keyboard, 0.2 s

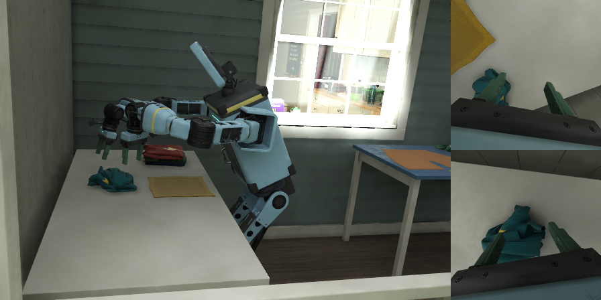R -544 569 1910, -24 96 -13, -55 -3 83, 84. L -349 512 1674, -8 100 4, -51 0 -86, 73. Base. Camera 1514, 2 26 97, 100 -8 0

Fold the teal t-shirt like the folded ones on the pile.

R> f6 w5 i2 q7 j1 x9 L> d5 r1 s4 i1 x5
